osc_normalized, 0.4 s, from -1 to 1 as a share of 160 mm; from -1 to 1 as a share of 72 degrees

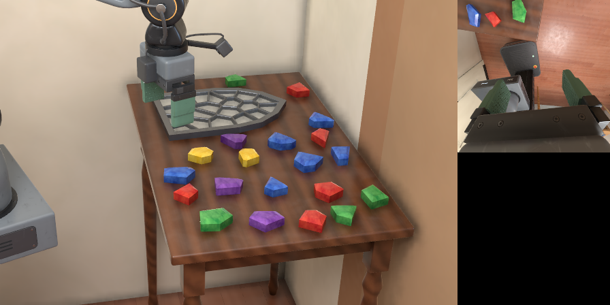R 354 -227 1092, 0 0 -100, 0 -100 0, 94. Base. Camera -189 -1257 1680, 47 72 -50, 85 -53 3

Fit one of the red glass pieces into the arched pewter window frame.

[0.004, 0.002, 0.000, 0.000, 0.000, 0.000, -1.00, 0.555, 0.060, 0.177]
